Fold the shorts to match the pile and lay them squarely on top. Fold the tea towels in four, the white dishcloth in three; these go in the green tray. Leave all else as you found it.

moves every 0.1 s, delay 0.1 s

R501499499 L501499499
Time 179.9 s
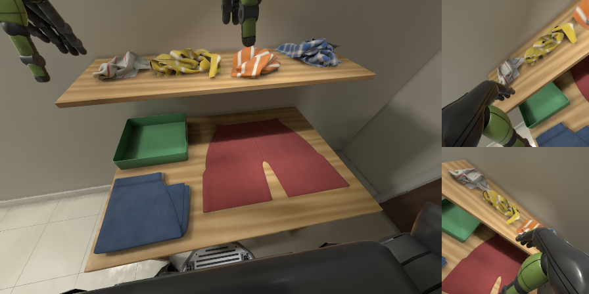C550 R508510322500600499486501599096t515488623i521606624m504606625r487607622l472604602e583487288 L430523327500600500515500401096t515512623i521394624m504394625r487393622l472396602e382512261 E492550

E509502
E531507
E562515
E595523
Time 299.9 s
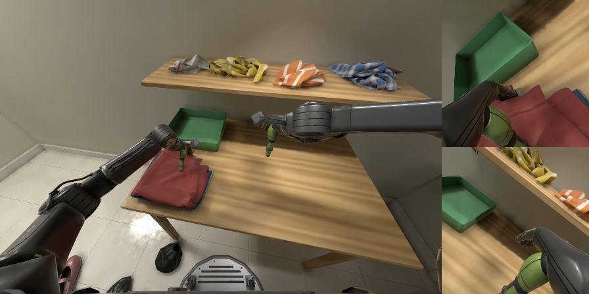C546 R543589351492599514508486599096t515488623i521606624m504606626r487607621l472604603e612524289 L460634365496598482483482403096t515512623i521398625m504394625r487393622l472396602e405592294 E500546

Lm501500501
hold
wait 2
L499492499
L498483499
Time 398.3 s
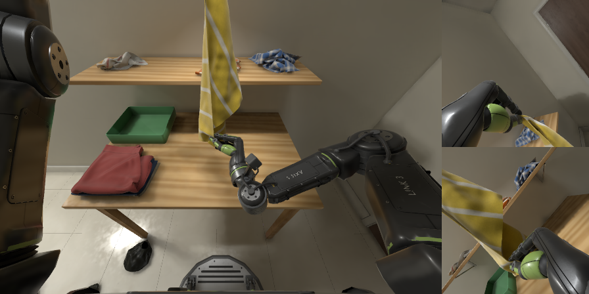C546 R496579344418500557557500582000t511543624i518551626m504553626r487547622l473549609e588561311 L492468363558577528431564466000t512460625i517449626m506455563r490457556l478458551e435511307 E500546

hold
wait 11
Re502506498
Re505515495
Re506517494
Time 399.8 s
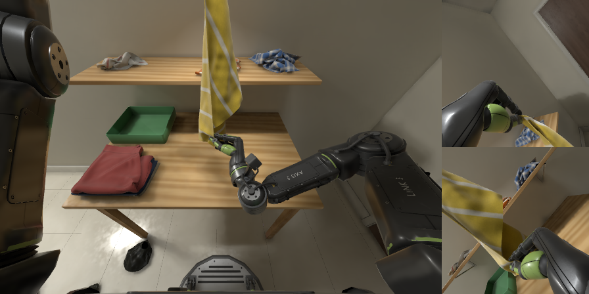C546 R496579344418500557557500582000t511543624i518551626m504553626r487547622l473549609e589564310 L492468363558577528431564466000t512460625i517449626m506455563r490457556l478458551e436511307 E500546

R503500500500497500500e513509492 L500499498500499500500
R507499501500493500500e521498489 L498499498499498501500
R511499502500491499500 L496500497499497502500
R512498502500490499500 L496501496499496502500
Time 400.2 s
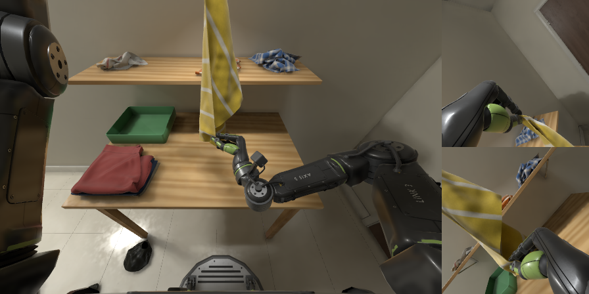C546 R498579345414501550550500586000t511543624i518551626m504553626r487547622l473549609e597564306 L491469363556578529431563464000t512460625i517449626m506455563r490457556l478458551e435511307 E500546

R512498502500490500500 L495503497499496502500
R513498503500489500500 L494504497499496502500
R514497503500489499500 L493505496499496502500
R515497503500489499500 L493505495499496502500
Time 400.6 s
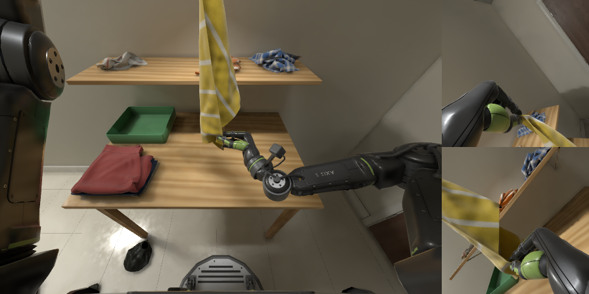C546 R504579346407501536536500593000t511543624i518551626m504553627r487547622l473549609e609559298 L489471362552580531432560459000t512460625i517449626m506455563r490457556l478458551e432513308 E500546

R515497503500489499500 L492506495498496502500
R516496503500488499500 L492507495498496502500
R517495503500488500500 L490508495499496502500
R518495503500487500500 L489510495499496502500
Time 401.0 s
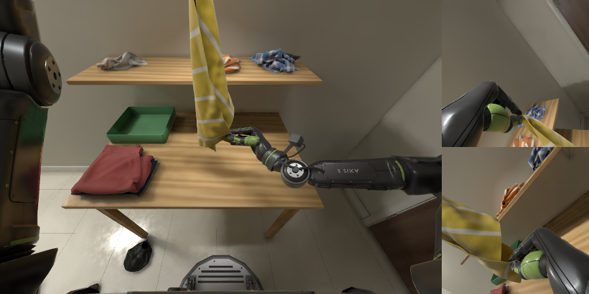C546 R511578347402502519519500598000t511543624i518551626m504553627r487547622l473549609e618556288 L485474361547582533433557453000t512460625i517449626m506455563r490457556l478458551e427516309 E500546

R519496502500488498500 L489511495498495503500
R520496502500489496500 L489511494497494503500
R521494502501492493500 L488512493496492502500
R522492502501496489500 L486514493495491502500
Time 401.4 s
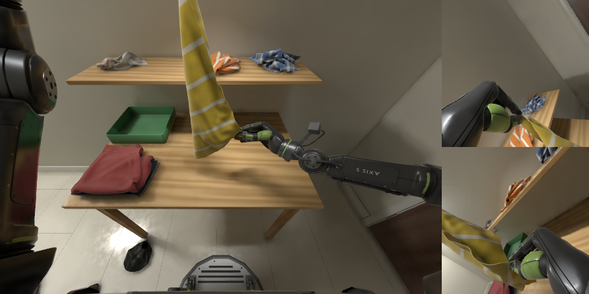C546 R520577348400508503503499600000t511543624i518552626m504553627r487547622l473549609e625559277 L480480359541585534436553444000t512460625i517449626m506455563r490457556l478458551e422520309 E500546

R521490501501498489500e509505481 L486515493495491503500
R520489500502499490500e507515481 L487515494495492502500
R518491500502499491500e505513485 L488515494496493502500
R518490501501499492500 L488514494496494502500
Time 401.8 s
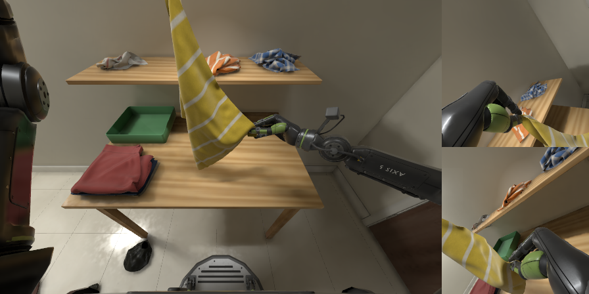C546 R530573349403524501501497600000t511543624i518551626m504554627r487547622l473549609e628562269 L474487357534588533442547433000t513460625i517449626m506455563r490457556l478458551e416523308 E500546

R520487500501498490500 L485519493495492502500
R525484500502498487500 L481524491494489503500
R524482500502498486500 L481527489494488503500
R521482499502497486500 L483527489494489503500
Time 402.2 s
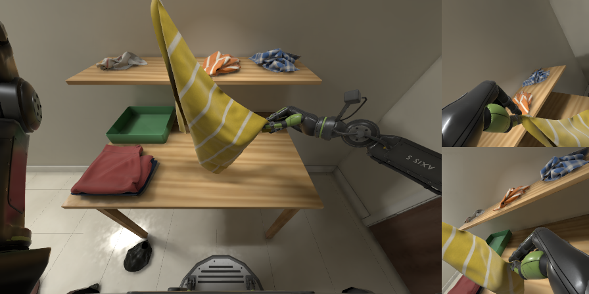C546 R541568349409541499497496600000t510543624i518551626m504554627r487547622l473549609e630559265 L467497353526592530452539421000t513459625i517449626m506455563r490457556l478458551e409529307 E500546

R517483499502498486500 L485526490494490502500
R513485498502499485500 L486524491494491501500e482510492
R512485497502500485500 L487524491494492500500e478506487
R511485496502500486500 L487523491495492500500e480508488
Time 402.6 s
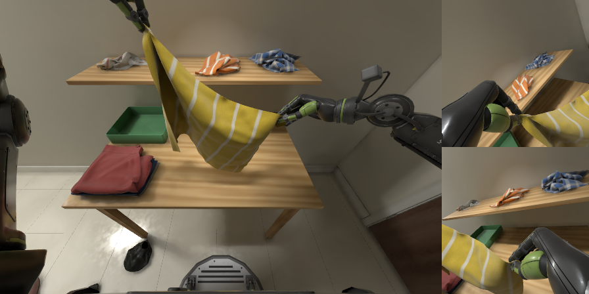C546 R548563349420561499494494600000t510543624i518551626m504554627r487547622l473549609e631555264 L460509349520595525464531412000t513459625i517449626m506455563r490457556l478458551e401534303 E500546

R510486495502500486500 L488523490495493500500e486510492
R509485494502500486500 L490522491495493500500e486509491
R508486494502500487500 L490522492495493500500e483506487
R507487493502500487500 L490521492495493500500e484505487
